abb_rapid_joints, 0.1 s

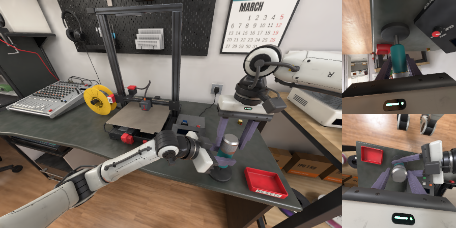R joints 110 28 -95 92 -73 94 -119, 469 -114 899, 0 0 -100, -3 100 0, 62. L joints 43 19 -53 114 45 -57 6, 472 -122 830, 40 -78 -48, 89 45 0, 47. Torso joints 212. Base. Camera 157 20 1200, 81 19 -55, 22 -97 0
T_ROB_R: MoveAbsJ [109.8,28.4,-95.0,91.5,-72.6,94.2,-118.5], vmax, fine, tool0;
T_ROB_R: g_MoveTo 62.1;
T_ROB_L: MoveAbsJ [42.5,19.2,-53.4,113.6,44.6,-57.0,6.3], vmax, fine, tool0;
T_ROB_L: g_MoveTo 47.2;
Set_torso [211.7];
Set_base [0.0,0.0,0.0];

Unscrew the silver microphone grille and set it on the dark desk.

T_ROB_R: MoveAbsJ [111.7,28.2,-97.3,91.4,-70.9,92.8,-92.1], vmax, fine, tool0;
T_ROB_L: MoveAbsJ [42.6,19.3,-53.4,113.6,44.8,-57.0,6.3], vmax, fine, tool0;
T_ROB_L: g_MoveTo 34.2;
Set_base [-0.2,0.0,0.0];
